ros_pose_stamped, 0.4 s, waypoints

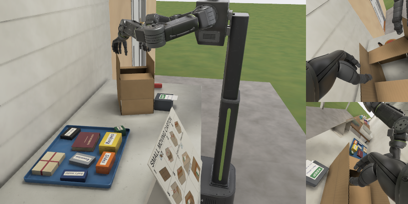R 419 27 368, 0 3 -100, 4 100 3, 24, tips 13 21 105, 17 57 105, 3 58 105, -10 58 102, -32 70 91. L 553 161 366, 5 -3 -100, -76 64 -5, 33, tips 31 -12 104, 18 -57 106, 3 -57 106, -10 -58 102, -23 -60 92. Base. Camera -70 1667 746, 25 -88 -40, -96 -27 1
right_pose: {position: {x: 0.4189, y: 0.0271, z: 0.3681}, orientation: {x: -0.018, y: -1.000, z: -0.017, w: 0.001}}
right_gripper: {position: 0.0240}
right_thumb: {thumb_x: 0.0127, thumb_y: 0.0210, thumb_z: 0.1047}
right_index: {index_x: 0.0173, index_y: 0.0574, index_z: 0.1053}
right_middle: {middle_x: 0.0035, middle_y: 0.0580, middle_z: 0.1048}
right_ring: {ring_x: -0.0104, ring_y: 0.0583, ring_z: 0.1020}
right_little: {little_x: -0.0322, little_y: 0.0700, little_z: 0.0910}
left_pose: {position: {x: 0.5532, y: 0.1615, z: 0.3662}, orientation: {x: -0.421, y: 0.907, z: -0.022, w: 0.016}}
left_gripper: {position: 0.0330}
left_thumb: {thumb_x: 0.0309, thumb_y: -0.0116, thumb_z: 0.1042}
left_index: {index_x: 0.0182, index_y: -0.0571, index_z: 0.1057}
left_middle: {middle_x: 0.0032, middle_y: -0.0574, middle_z: 0.1056}
left_ring: {ring_x: -0.0103, ring_y: -0.0584, ring_z: 0.1017}
left_little: {little_x: -0.0229, little_y: -0.0599, little_z: 0.0921}
base: {forward: 0.0000, left: 0.0000, turn_left: 0.000}

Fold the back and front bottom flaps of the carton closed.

right_pose: {position: {x: 0.5327, y: 0.0307, z: 0.3632}, orientation: {x: 0.015, y: -0.999, z: -0.039, w: 0.007}}
right_gripper: {position: 0.0241}
right_thumb: {thumb_x: 0.0126, thumb_y: 0.0216, thumb_z: 0.1039}
right_middle: {middle_x: 0.0032, middle_y: 0.0576, middle_z: 0.1057}
right_ring: {ring_x: -0.0107, ring_y: 0.0585, ring_z: 0.1019}
right_little: {little_x: -0.0233, little_y: 0.0600, little_z: 0.0916}
left_pose: {position: {x: 0.4714, y: 0.1965, z: 0.3622}, orientation: {x: -0.393, y: 0.918, z: -0.049, w: 0.024}}
left_gripper: {position: 0.0242}
left_thumb: {thumb_x: 0.0130, thumb_y: -0.0209, thumb_z: 0.1049}
left_index: {index_x: 0.0181, index_y: -0.0571, index_z: 0.1057}
left_middle: {middle_x: 0.0033, middle_y: -0.0580, middle_z: 0.1051}
left_ring: {ring_x: -0.0103, ring_y: -0.0589, ring_z: 0.1017}
left_little: {little_x: -0.0228, little_y: -0.0605, little_z: 0.0921}
base: {forward: -0.0001, left: 0.0005, turn_left: 0.000}
